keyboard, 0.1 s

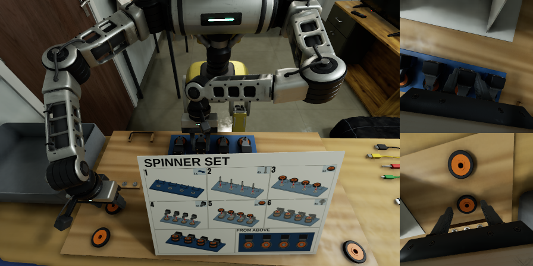R -295 552 173, 0 100 0, -100 0 5, 64. L -20 519 351, -1 96 -29, -100 0 3, 35. Base. Camera 593, -3 78 62, 100 4 0

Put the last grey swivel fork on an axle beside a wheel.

R> f5 L> f6 x35
